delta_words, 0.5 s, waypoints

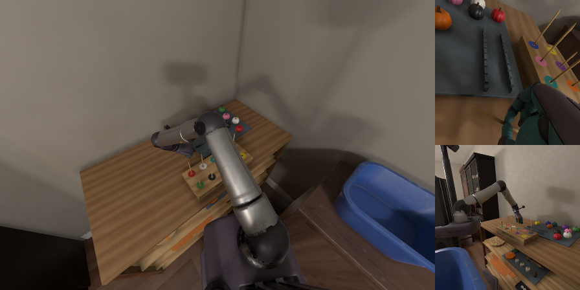R -179 725 532, -5 99 16, 99 2 17, 0, tips 18 37 106, 19 52 108, 6 44 65, -10 42 58, -22 41 52. Base. Head -8 50. Camera 760, 0 77 64, 100 0 0

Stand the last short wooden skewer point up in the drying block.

R left 12 down 20 near 23 tipaway 1 cw 3 tipright 1t500503499i500496498m500500500r500500500l501499501 B500500500
